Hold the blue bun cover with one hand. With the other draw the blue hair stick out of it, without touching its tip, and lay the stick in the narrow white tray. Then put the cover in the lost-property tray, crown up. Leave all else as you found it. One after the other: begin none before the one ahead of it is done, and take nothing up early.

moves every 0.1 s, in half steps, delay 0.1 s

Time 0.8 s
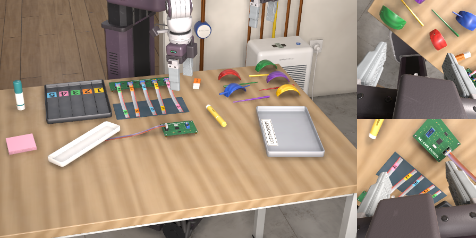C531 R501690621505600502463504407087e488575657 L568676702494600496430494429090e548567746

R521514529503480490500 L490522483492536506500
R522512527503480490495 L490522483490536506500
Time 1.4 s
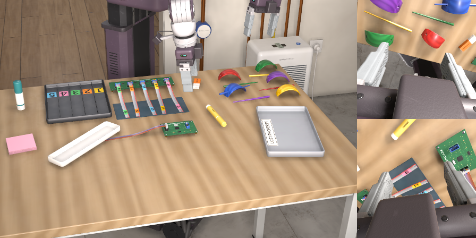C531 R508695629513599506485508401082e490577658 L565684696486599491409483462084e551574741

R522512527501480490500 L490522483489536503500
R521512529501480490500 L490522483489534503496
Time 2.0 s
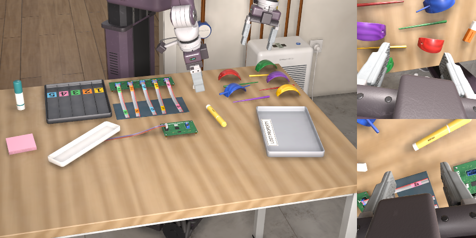C531 R514700637522597512508510401072e491581659 L562691689478596486402478502080e553582737

R522512527501480490500 L490522483485534502500
R521512529501480490495 L490522483485534502500
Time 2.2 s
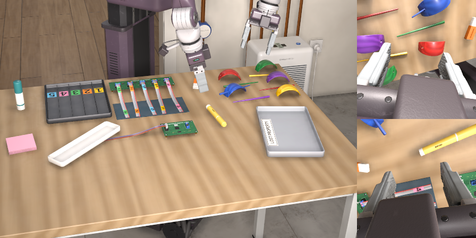C531 R517702640525596514515510402072e492582660 L561694687475595484404478516077e554585736

R519512528499480487500 L490522483485534502500
R519512528499482487500 L490522483483532501496
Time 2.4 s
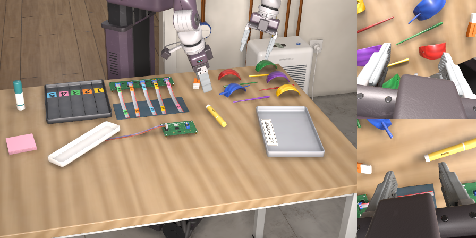C531 R519703643527595516523510403067e493584660 L560697685472594482407478529077e555588734

R522512527499482487500 L490524483483532501500
R522512527499482489495 L493522481482532499500
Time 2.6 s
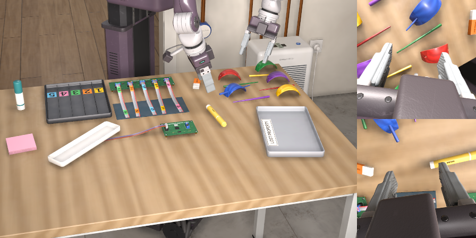C531 R521705646530594518530508405067e493586661 L559699683469593480411480541073e555591733

R521512529499480489500 L492522483482532499500
R521510529499480487500 L490522483482532499497
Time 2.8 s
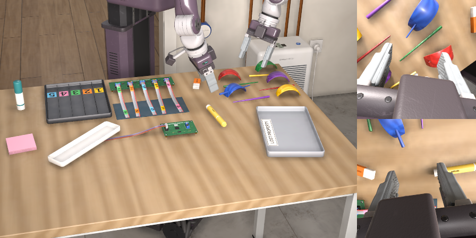C531 R524706648532593520537507407062e494588662 L559702681467592478417483553073e556595732

R519512528499482487500 L491522481482532499500
R520512526499484489497 L490522483482532499500
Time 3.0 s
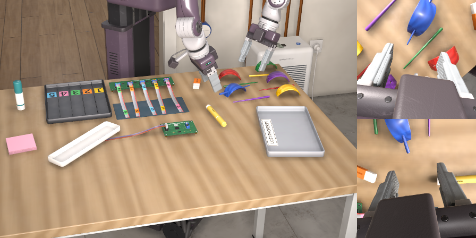C531 R526708651535591522544505410062e495590662 L558704678465590476424487564070e556598732

R518510524499484489500 L490522485482530499500
R513506520498488491500 L492522483482528499500
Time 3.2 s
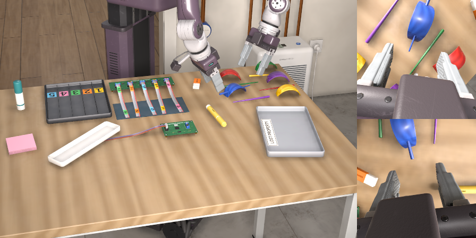C531 R528709654537590524549503413059e496592663 L557707676462589475432491573070e557602731

R510504515498492493500 L493518488484524499500
R507502512499494496500 L494510492488516499497
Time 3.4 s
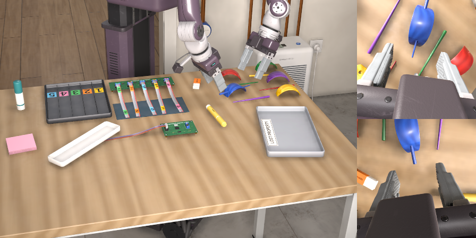C531 R529710655538589525553501415059e496594664 L556710674460588474440496580070e557606730

L497504497494508498497
R501500504
